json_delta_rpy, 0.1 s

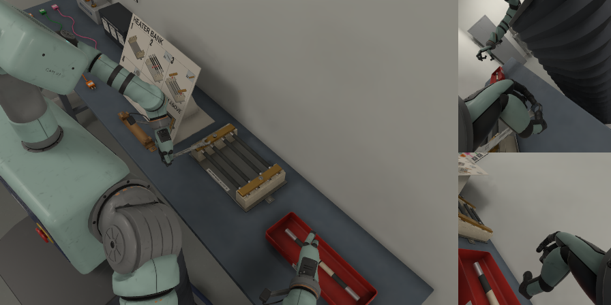R 319 -395 144, 62 25 -74, 69 27 67, 28, tips 13 11 90, 13 67 92, 5 36 63. L 305 131 55, -12 -1 -99, 28 96 -4, 7, tips 15 -24 91, 16 -51 92, 6 -38 53. Base. Camera -108 -540 1011, 46 44 -77, 68 -74 -1

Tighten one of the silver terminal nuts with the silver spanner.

{"left": {"position": {"x": 1.6, "y": 0.0, "z": 0.1}, "rotation": {"roll": -0.8, "pitch": -3.1, "yaw": -0.2}, "grip": 0.00}}
